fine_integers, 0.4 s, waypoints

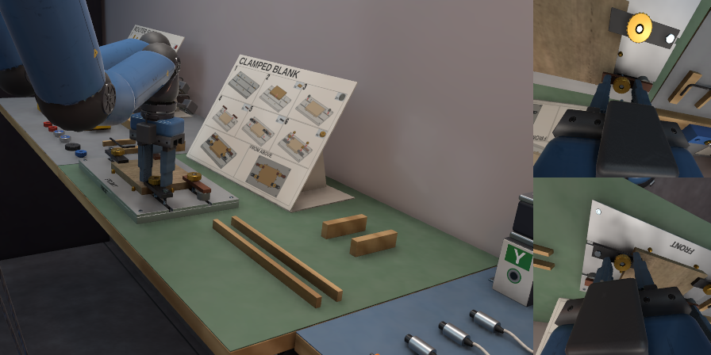R 423 146 62, 0 0 -100, -51 86 0, 39. L 508 362 61, 0 0 -100, -6 100 0, 39. Base. Camera -15 -838 429, 55 77 -31, 83 -56 8
42307,14606,6188,8329,-30288,-36,3864,50819,36217,6127,-1006,31391,-64,3941,0,0,0

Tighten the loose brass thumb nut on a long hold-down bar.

42309,14612,6202,8967,-30111,-47,0,50792,36205,6096,-1535,31373,-64,41,-9,11,1
